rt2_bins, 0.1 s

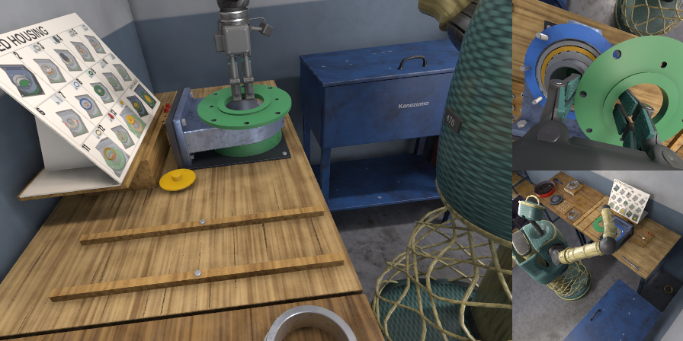R 618 -165 1019, 1 -1 -100, -20 98 -1, 67. Base. Camera 481 559 1266, 14 -82 -55, -99 -11 -9

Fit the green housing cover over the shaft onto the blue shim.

0 133 109 129 129 128 128 124 128 128 128
